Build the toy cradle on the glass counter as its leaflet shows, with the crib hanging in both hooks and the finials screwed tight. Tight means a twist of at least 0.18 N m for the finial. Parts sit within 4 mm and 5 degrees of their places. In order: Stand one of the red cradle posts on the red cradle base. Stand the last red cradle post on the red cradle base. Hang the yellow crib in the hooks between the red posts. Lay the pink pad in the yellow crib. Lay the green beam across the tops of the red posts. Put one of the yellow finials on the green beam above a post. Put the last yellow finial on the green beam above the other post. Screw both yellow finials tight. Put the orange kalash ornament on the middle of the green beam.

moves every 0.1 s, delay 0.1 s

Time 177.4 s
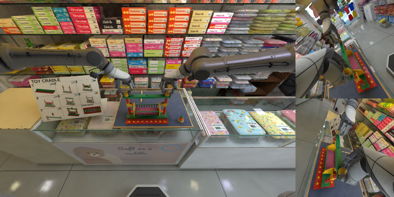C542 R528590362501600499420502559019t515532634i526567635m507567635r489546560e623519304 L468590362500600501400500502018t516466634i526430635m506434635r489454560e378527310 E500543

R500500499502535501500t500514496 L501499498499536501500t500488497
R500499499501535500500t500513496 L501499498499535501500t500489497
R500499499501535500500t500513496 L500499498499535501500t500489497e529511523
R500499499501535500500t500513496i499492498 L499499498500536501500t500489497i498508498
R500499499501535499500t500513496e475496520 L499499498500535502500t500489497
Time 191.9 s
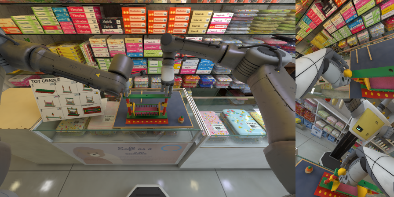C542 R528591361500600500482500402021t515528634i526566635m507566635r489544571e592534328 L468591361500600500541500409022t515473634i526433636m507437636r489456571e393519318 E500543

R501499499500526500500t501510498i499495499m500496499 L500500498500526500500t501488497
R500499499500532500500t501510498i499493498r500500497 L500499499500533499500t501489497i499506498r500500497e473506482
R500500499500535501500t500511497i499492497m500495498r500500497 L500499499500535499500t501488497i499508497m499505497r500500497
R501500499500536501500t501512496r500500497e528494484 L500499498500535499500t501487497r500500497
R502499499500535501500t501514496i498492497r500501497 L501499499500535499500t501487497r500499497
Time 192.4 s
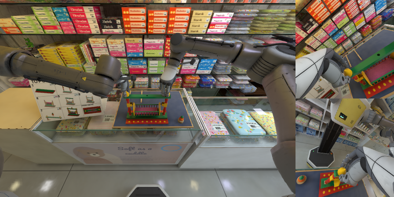C542 R528591361501600500433501425019t515530634i526566635m507565635r489544566e605531322 L468591361499600500488500401018t515470634i526434635m507438634r489456566e379521309 E500543

R501499499501535501500t501514497i498492498r500501497 L501499499500535499500t501487497i498508498m500504499r500499497
R500499499501535501500t501513497r500501497 L500499499500535499500t500487497r500499497
R501499498500535501500t501513496r500501497e521487481 L500499499500535499500t500487497r500499497e494491490
R501499499500536501500t500513496 L500499499499535499500t500487496i498509497
R501500499501536501500t500513496r500501499 L500499499499535499500t500487496r500499498
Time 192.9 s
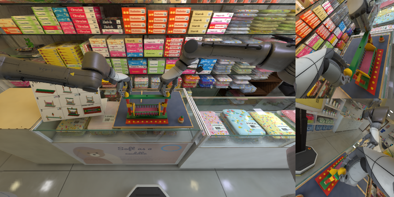C542 R528591361501600499402501482019t515531634i526567636m507565635r489546561e617524312 L468591361499600500429499429018t515469634i526433636m507438635r489454561e374518302 E500543

R501500499501535500500t500513497e510477483 L500499499500535499500t500487496i499509497
R501500499501535500500t500513497 L500499499500535499500t500487496
R500500499501535500500t500513497i498491497 L500499499500535500500t500488497
R500500498501535501500t500512497 L501499499499535500500t499488497i498510497
R500500498501535501500t500512497 L501499498499535500500t499489497
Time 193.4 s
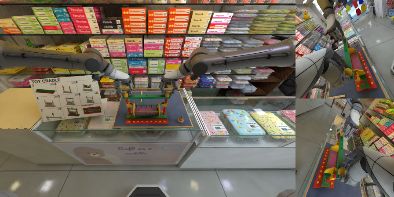C542 R528591362501600499412502547018t515531634i526567636m507565635r489546560e620514304 L468591362499600501401500488017t515469633i526433636m507438635r489454560e377522307 E500543

R500500498501535500500t500513497 L501499498499536500500t499488497
R500500499502535500500t500513496 L501499498499536500500t499488497e522517523
R500500500502535500500t500513496 L500499498499535500500t499488497
R500499499501535500500t500513496 L500498498499535501500t499488497
R500500499501536500500t500513497e480500517 L499498499499535501500t499488497e530510524
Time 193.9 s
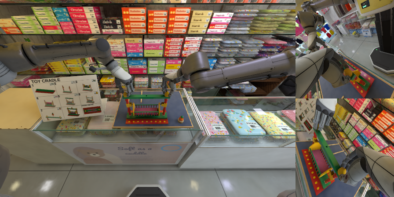C542 R528591362500600499460501591018t515531634i526567636m507565635r489546560e618518308 L468591361501600501414500551017t515469634i526433636m507438635r489454560e387531318 E500543

R500500499501536500500t499512497 L499499499499536501500t499488497
R500499499500535499500t499512497 L500499498500535501500t499490497m500503498
R501499498500534499500t499512497 L500499498500535501500t498493499i499508498m500502499e531506517
R500500498500532499500t499513497 L499499498500533501500t498493498
R500499499500526499500t499513497m500497499e472494514 L499498498500525501500t498493498
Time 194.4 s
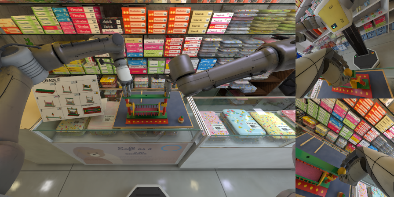C542 R528591361499600500525500597018t515531634i526567636m507564634r489546560e605516317 L468591361501600501465500594018t515469634i526433636m507438635r489454560e402534326 E500543

R500499499500518498500t499508498i499494498m500498499 L499499499500517501500t499495499i499505499m500501500
R500500498500509499500t500502500i500499500m500499500 L499499499500509501500t500498500i500501500
Rt500499500i500501500m500501500 Lt500499500i500499500m500499500
Lt500500499
Ri500501500m500502500 Lt500501500i500499500m500499500
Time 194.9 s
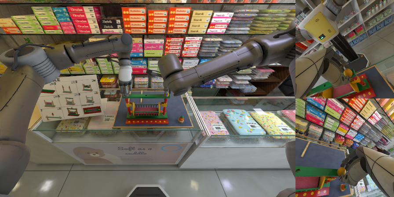C542 R528591361500600500546500589021t515529634i526568636m507564634r489546560e600514319 L468591361500600500487500599020t515471634i526432636m506437635r489454560e406535328 E500543

Rt500499500i500501500m500502500 Lt500501500i500499500m500499500
Rt499497500i500504500m500504500 Lt499504500i500496500m500496500
Rt499493500i499509500m500510501r500498504 Lt499506500i500492500m500488500r500502504
Rt499491500i500511500m500513501r500497507 Lt499509500i500490499m500485500r500501506
Rt499491500i500510500m500512501r500498507 Lt499509500i500490499m500486500r500501506
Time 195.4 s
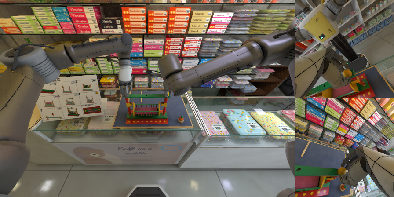C542 R528591361500600500546500589034t514524634i526575636m507573635r489545563e600514319 L468591361500600500486500599033t514476634i526425636m507428635r489455562e406535328 E500543

Rt499495500m500507500r500499506 Lt499505500r500501506
Rt500499500 Lt500501500r500501505
Rr500500502 Lt500499500r500501504
hold
R500498499500497500500r500500501 L500499498500497500500t500499500
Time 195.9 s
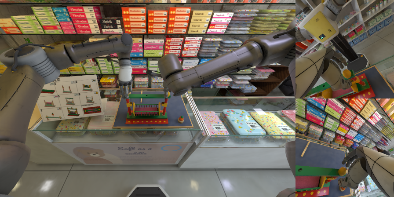C542 R528591361500600500546500589048t513518634i526583636m507582635r489543571e600514319 L468591361500600500486500599048t513482634i526417635m507417635r489457571e406535328 E500543

R500498499500489500500 L500498498500489500500e496497498
R500497499500478500500 L500497499500478500500
R500496498500466500500 L501496499500466500500
R500495498500458500500e535507479 L500495498500458500500e470494484
R500495498500455501500e534505476 L500494498501455499500e467489480
